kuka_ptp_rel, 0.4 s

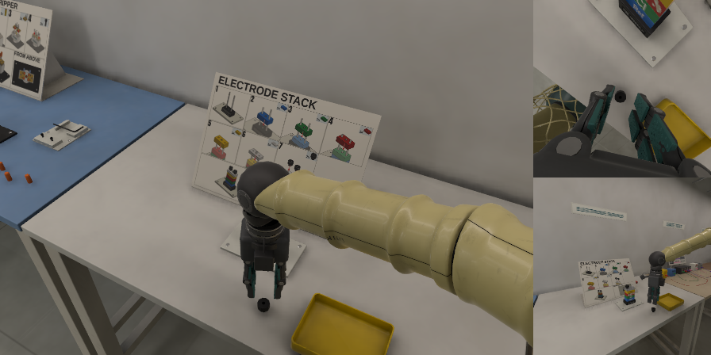R joints 122 36 57 121 107 67 43, 611 -86 81, 0 0 -100, 51 -86 0, 35. Torso joints 581. Base. Camera 200 -351 744, 65 41 -64, 54 -84 1

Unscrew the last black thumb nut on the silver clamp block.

PTP_REL {A1 4.78, A2 -6.17, A3 -1.45, A4 -7.46, A5 8.48, A6 -0.18, A7 38.54}
